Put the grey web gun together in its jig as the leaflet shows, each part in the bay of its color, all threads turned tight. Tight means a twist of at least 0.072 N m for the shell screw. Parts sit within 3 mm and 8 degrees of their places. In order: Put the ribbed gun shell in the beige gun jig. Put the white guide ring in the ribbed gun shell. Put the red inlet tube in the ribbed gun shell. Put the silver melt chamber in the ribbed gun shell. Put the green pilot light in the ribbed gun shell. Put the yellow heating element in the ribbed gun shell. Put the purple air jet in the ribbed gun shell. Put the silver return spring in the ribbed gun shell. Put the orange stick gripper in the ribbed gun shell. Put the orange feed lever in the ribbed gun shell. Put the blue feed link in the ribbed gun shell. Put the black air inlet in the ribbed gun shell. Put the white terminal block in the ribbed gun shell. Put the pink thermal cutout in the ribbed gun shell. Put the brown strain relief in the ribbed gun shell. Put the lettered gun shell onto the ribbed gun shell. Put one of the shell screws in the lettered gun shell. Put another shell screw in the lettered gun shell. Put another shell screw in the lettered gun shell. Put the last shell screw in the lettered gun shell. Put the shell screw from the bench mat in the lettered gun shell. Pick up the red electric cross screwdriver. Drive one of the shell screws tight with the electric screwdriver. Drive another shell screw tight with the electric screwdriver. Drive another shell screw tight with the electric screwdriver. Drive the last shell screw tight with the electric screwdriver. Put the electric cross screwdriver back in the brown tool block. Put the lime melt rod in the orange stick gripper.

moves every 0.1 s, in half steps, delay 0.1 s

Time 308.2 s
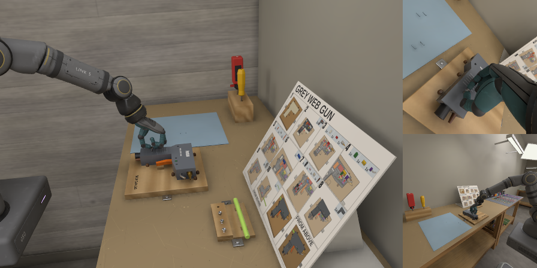C524 R453622486483599498598517511001t514528590i515547592m505537561e379535440

R504502498500500494500
R502500498502500486500
R498500498503500476500
R496498498503500468500
R494500498503500466500
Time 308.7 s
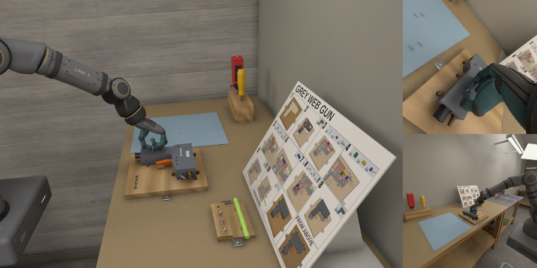C524 R453623486489599499599511511001t514528590i515547592m505537561e378535441

R492500500503500468500
R494500500503500478500
hold
hold
R502498498
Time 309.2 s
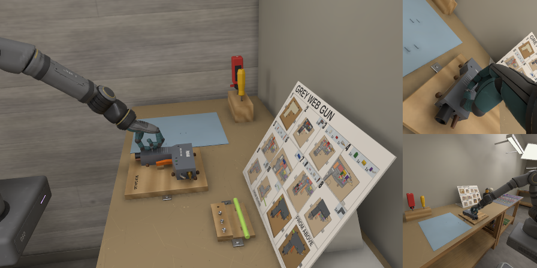C524 R453623486509600501599491511001t514528590i515547592m505537561e371533443

hold
hold
R502500498
hold
hold
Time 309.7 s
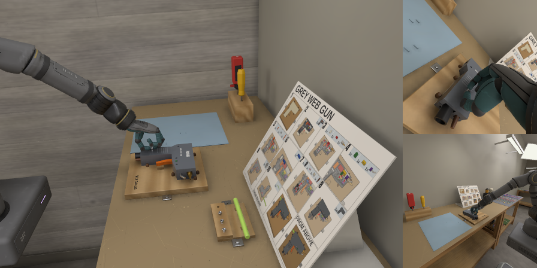C524 R453623486509600501599491510001t514528590i515547592m505537561e371533443

R502500498
R502500500
R500502500
R498502500
hold
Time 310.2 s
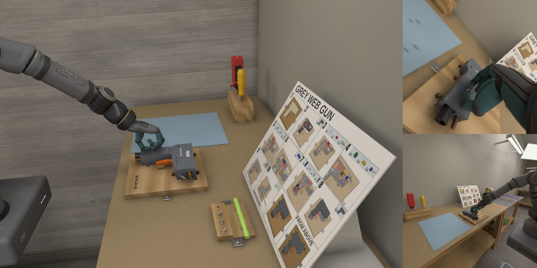C524 R453623486509600501599491510001t514528590i515547592m505537561e371533443

R500500498
R502500498
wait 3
Rt500501500i500501500
Rt500499500
Rt500498500i500502500
Rt500497500i500503500
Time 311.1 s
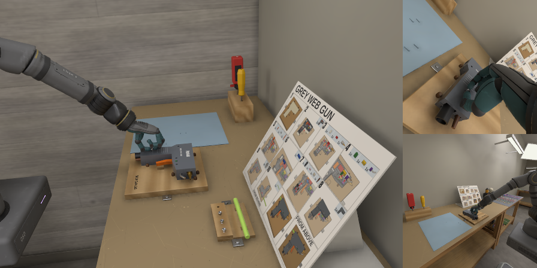C524 R453623486509600501599491510002t514528591i515548592m505537561e371533444

Rt500497500
Rt500498500i499504500m500500501
Rt501500500
R506492490t500501500
R517476474t500501500m500500501
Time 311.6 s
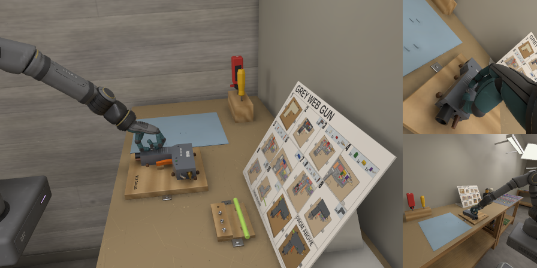C524 R453623486509600501599491510007t515525590i515553592m505536561e371533444

R536464445
R562462412
R579468386t500499500i500501500
R588474371
R592478365
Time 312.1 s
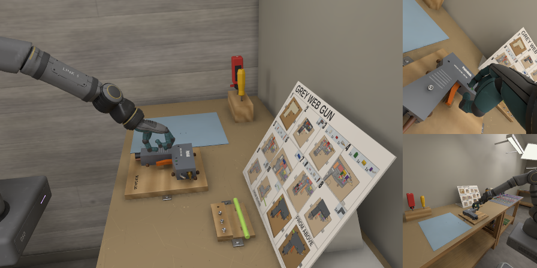C524 R461618474509600501599491510006t514526590i515553592m505536562e372532438

R594484363500498498500
R594494363
R594502361
R594512361500500498500
R592518361e566552410
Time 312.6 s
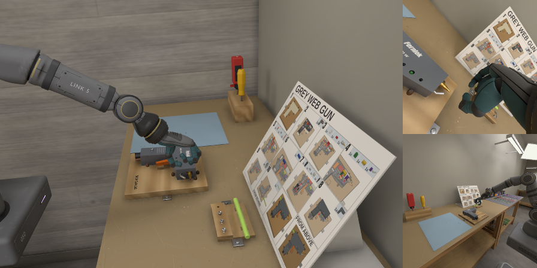C524 R482615444509600501599491511008t514525590i515554592m505536562e382535425

R588526367
R581532378
R563542402
R540554439
R519550469
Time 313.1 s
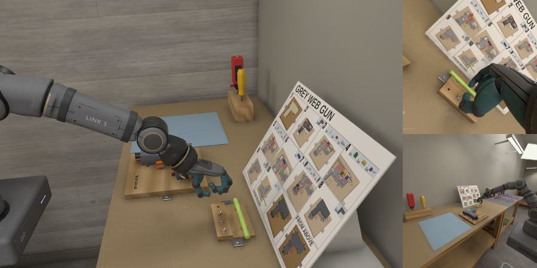C524 R499622419509600501599491511008t514525590i515554592m505536562e395548408

R508534490500500498500
R502514496
hold
hold
hold
R502512506
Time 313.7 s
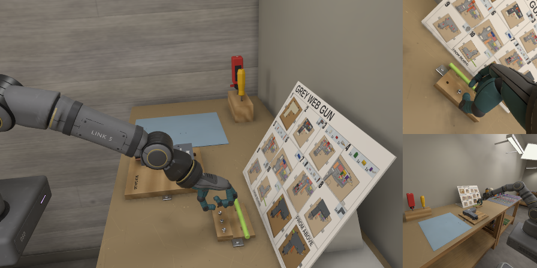C524 R501627417510599501599490511008t514525590i515554592m505536562e398552406

R504522510
R504532510
R504530506
R502522502
R500512500t500503500i500497500
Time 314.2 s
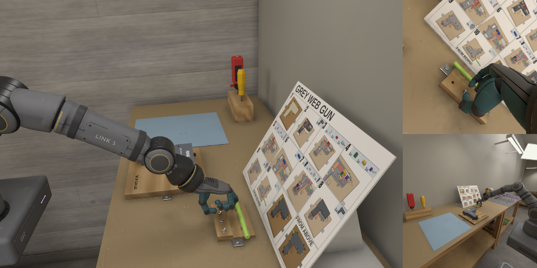C524 R501632418510599501599490511008t514525590i515554592m505536562e400554407

R500504500500500498500t500505500i500495500
R500504500i500495500
Ri501495500
Ri501495500
Rt500497500i500498499
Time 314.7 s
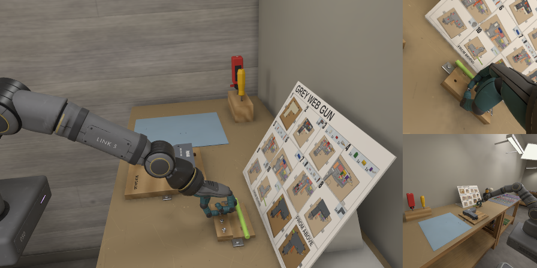C524 R501633418511599501599489511001t514529590i515549592m505536562e401554407

Ri500500499
Rm500500499
Rt500499501i500499500
hold
Rm500500499
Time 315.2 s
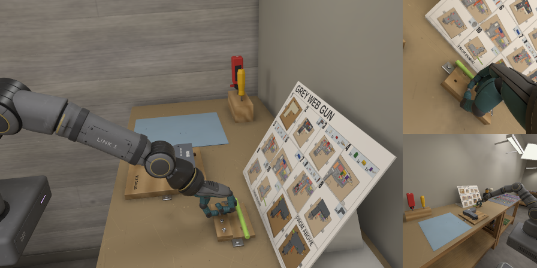C524 R501633418511599501599489511001t514528589i515548592m505537562e401554407

R500498500
R500488500t500500501
R500480500i500498499
R500474498
R500474498
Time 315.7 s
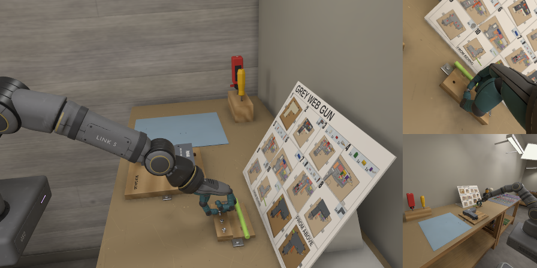C524 R501632418511599501599489511001t514528590i515547592m506537561e400554407

R500476500t500502499i500499500
R500480500t501502499
R500486500
hold
hold
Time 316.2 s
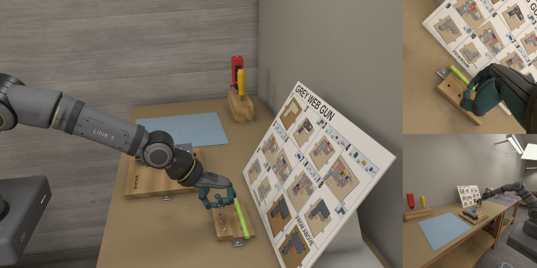C524 R501627418511599501599489511001t515528590i515547592m506536561e399552407

hold
R500474500
R496452508
R485442534
R472448567
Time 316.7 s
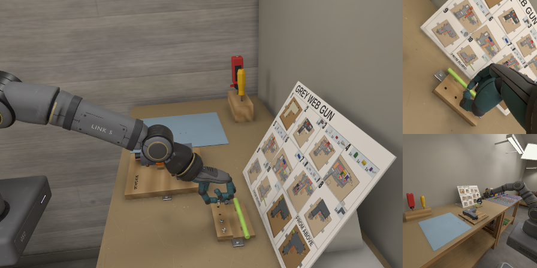C524 R501624418511599501599489511001t515528590i515547592m506536561e398551407

R461462593500500502500
R453470607
R451476613
R449480617
R449484617
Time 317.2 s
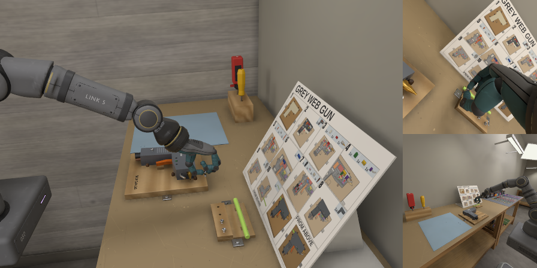C524 R494616437510599501599490511001t515528590i515547592m506536561e392542418

R449490617500500502500
R449498617
R449504617
R451512617e482496557
R451516615500500502500
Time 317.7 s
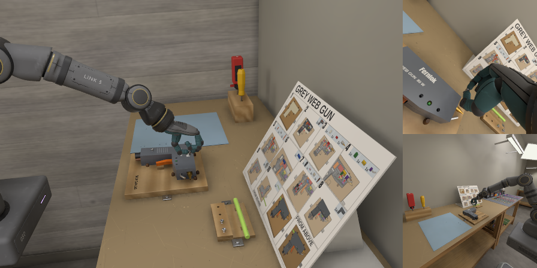C524 R482614464510600501599490511001t515528590i515547592m506536561e385537433

R451522613
R451522611
R459522595
R470518571
R483514540
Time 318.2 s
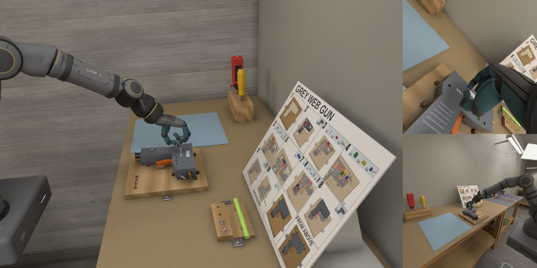C524 R472619487509600501599491511001t515528590i515547592m506536561e383538444

R493506518
hold
hold
hold
R508502506498500512500
R514506512497500524500
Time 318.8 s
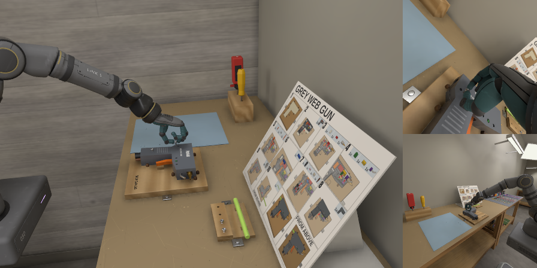C524 R471620491509600501599491511001t515528590i515547592m506536561e382539447

R516508512497500534500
R512508506497500538500
R506506502499500532500
R502504500499500522500
R500504498
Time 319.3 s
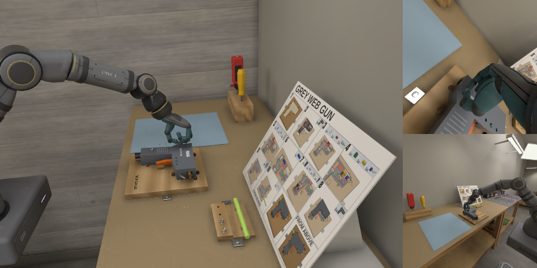C524 R473622492490600499599510510001t515528590i515547592m506536561e392545445

hold
R502502498500500502500
R504502498
R504502498502500496500
R502500498502500488500
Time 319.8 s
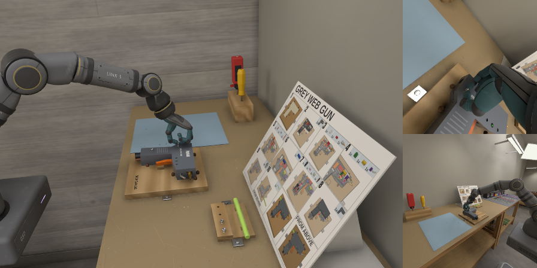C524 R473622492483598498598517510001t515528590i515547592m506536561e394547445

R498500498503500476500
R494498498503500466500
R492500498503500464500
R492500498503500468500
R496500498503500480500
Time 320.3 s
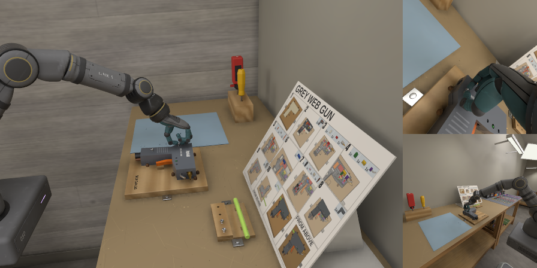C524 R473623492500600500599500510001t515528590i515547592m506536561e388543447

hold
hold
hold
hold
hold
hold
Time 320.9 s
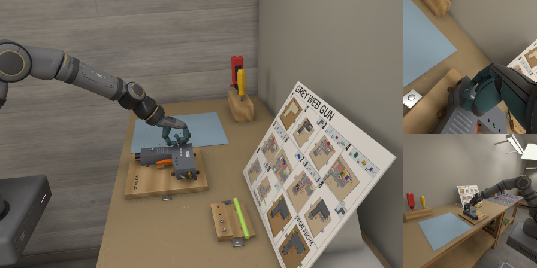C524 R473623492508600501599491510001t515528590i515547592m506536561e384541449

R502500498
R502502500
hold
R498502500
hold
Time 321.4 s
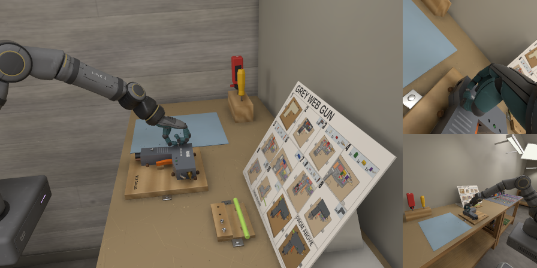C524 R473623493508600501599491510001t515528590i515547592m506536561e384542449

R498500498
R500502498
hold
R502502498
hold
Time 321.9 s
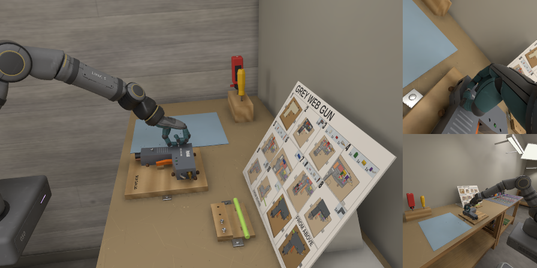C524 R472623493508600501599492510001t515528590i515547592m506536561e384541450

hold
hold
R500498498
R500496498
hold
